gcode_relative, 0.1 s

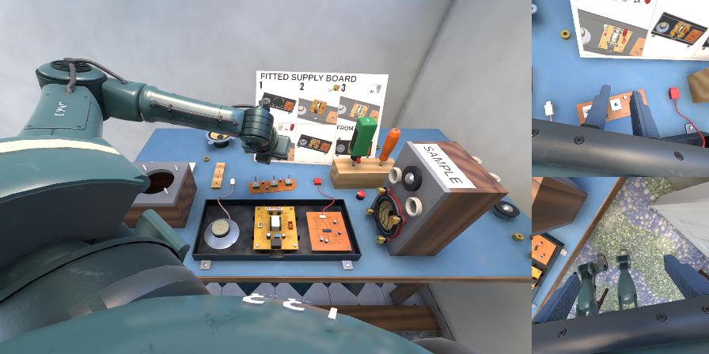R 420 -181 308, 0 0 -100, 0 -100 0, 110. L 485 353 127, 57 23 -79, 38 -92 0, 27. Base. Head 40 45. Camera 92 52 524, 55 45 -70, 64 -77 0

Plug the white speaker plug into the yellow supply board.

T2 G91 G1 X-10.7 Y11.1 Z-7.1 A0.1 B-0.5 C4.3 S27.2
